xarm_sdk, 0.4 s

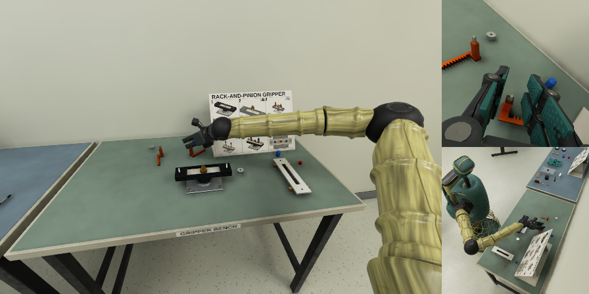R 858 -58 79, 68 49 -55, 58 -81 0, 31. Head -14 32. Camera 137 -22 489, 82 -21 -53, -24 -97 0
arm.set_servo_cartesian([858.5, -58.1, 78.7, -179.6, -56.8, 35.4])
arm.set_gripper_position(232)
head.move(-14.2, 31.8)

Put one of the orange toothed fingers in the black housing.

arm.set_servo_cartesian([860.3, -56.2, 50.7, -179.6, -56.8, 35.4])
arm.set_gripper_position(190)
